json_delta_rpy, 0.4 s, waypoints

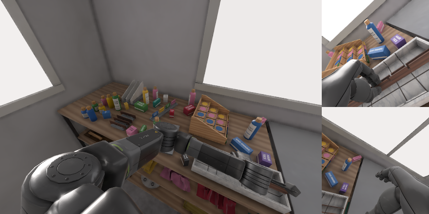R 572 -166 447, 0 0 -100, 100 0 0, 96, tips 15 -12 123, 21 106 124, 4 106 125, -13 107 122, -28 104 102. L 492 -22 87, 12 2 -99, -96 -25 -12, 0, tips 15 -39 124, 23 -53 125, 7 -53 125, -10 -43 56, -22 -42 51. Base. Head 42 36. Camera 65 57 643, 59 54 -60, 67 -74 -1

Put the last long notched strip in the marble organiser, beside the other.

{"right": {"position": {"x": 0.0, "y": -0.2, "z": 0.0}, "rotation": {"roll": -0.2, "pitch": 0.1, "yaw": 0.0}}, "left": {"position": {"x": 0.7, "y": -1.3, "z": -6.9}, "thumb": {"thumb_x": 2.0, "thumb_y": -21.5, "thumb_z": -9.1}, "index": {"index_x": -2.4, "index_y": 10.9, "index_z": -4.7}, "middle": {"middle_x": -1.1, "middle_y": 9.7, "middle_z": -5.0}, "ring": {"ring_x": -0.2, "ring_y": 0.5, "ring_z": 0.6}, "little": {"little_x": 0.4, "little_y": 0.0, "little_z": 0.1}}, "base": {"forward": 0.0, "left": 0.2, "turn_left": 0.0}}
